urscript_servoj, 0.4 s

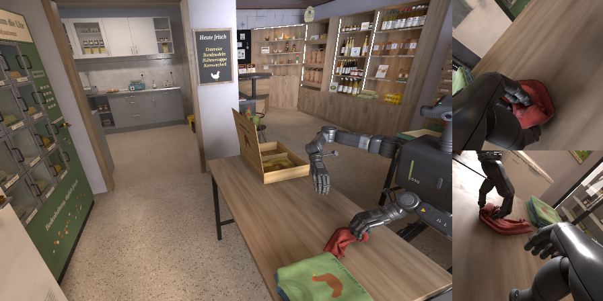R joints 98 67 -84 107 122 -47 -40, 500 -185 902, 12 29 -95, 35 88 31, 62, tips 15 8 124, 21 85 125, 4 85 125, -12 86 121, -28 88 109. L joints 87 36 -84 126 39 -75 67, 473 31 820, 13 -6 -99, -90 41 -14, 26, tips 15 -27 124, 21 -67 125, 4 -69 125, -13 -65 122, -28 -67 110. Torso joints 170. Base. Camera 1169 528 1543, -23 -88 -42, -96 28 -6
servoj([1.7181, 1.1689, -1.4710, 1.8681, 2.1336, -0.8193, -0.7031]) # right
rq_move(90) # right
set_thumb([0.015, 0.008, 0.124]) # right
set_index([0.021, 0.085, 0.125]) # right
set_middle([0.004, 0.085, 0.125]) # right
set_ring([-0.012, 0.086, 0.121]) # right
set_little([-0.028, 0.088, 0.109]) # right
servoj([1.5148, 0.6351, -1.4594, 2.1967, 0.6768, -1.3136, 1.1773]) # left
rq_move(186) # left
set_thumb([0.015, -0.027, 0.124]) # left
set_index([0.021, -0.067, 0.125]) # left
set_middle([0.004, -0.069, 0.125]) # left
set_ring([-0.013, -0.065, 0.122]) # left
set_little([-0.028, -0.067, 0.110]) # left
set_torso([0.170])
set_base([0.000, 0.000, 0.0000])

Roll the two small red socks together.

set_thumb([0.015, 0.007, 0.124]) # right
set_index([0.021, 0.084, 0.126]) # right
set_ring([-0.012, 0.086, 0.122]) # right
servoj([1.5164, 0.6356, -1.4590, 2.2003, 0.6811, -1.3182, 1.1766]) # left
rq_move(187) # left
set_thumb([0.015, -0.026, 0.124]) # left
set_middle([0.004, -0.068, 0.125]) # left
set_ring([-0.013, -0.068, 0.122]) # left
set_little([-0.028, -0.070, 0.109]) # left
set_base([0.000, 0.000, 0.0001])
